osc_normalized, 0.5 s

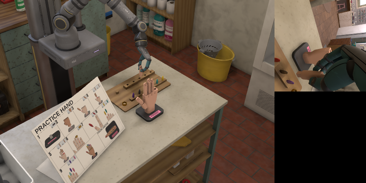R 515 157 163, -1 -50 -87, 100 0 -1, 11, tips 13 27 104, 18 51 106, 4 50 105. Base. Camera 1618 -879 1251, -57 52 -63, 67 74 0

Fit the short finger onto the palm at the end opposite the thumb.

[0.613, -0.157, 0.257, 0.000, 0.000, 0.000, 1.00, 0.000, 0.000, 0.000, 0.000, 0.000, 0.000, 0.000, 0.000, 0.000, 0.000, 0.000, 0.000]
